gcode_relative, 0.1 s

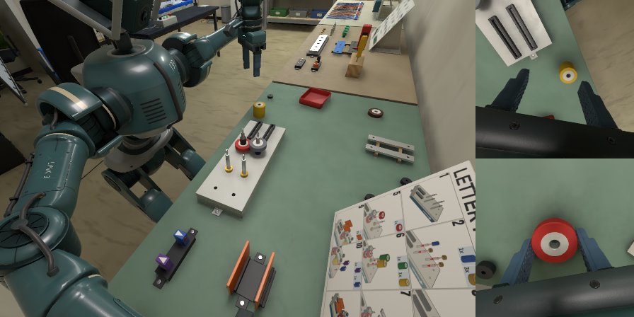R 577 -455 22, 0 0 -100, 86 51 -1, 56. L 285 264 244, 0 0 -100, -77 64 0, 67. Base. Camera 585 -421 542, -34 63 -70, 90 44 -5

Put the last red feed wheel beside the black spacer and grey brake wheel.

T1 G91 G1 X-4.3 Y13.6 Z14.8 A0.0 B0.1 C1.8 S46.1
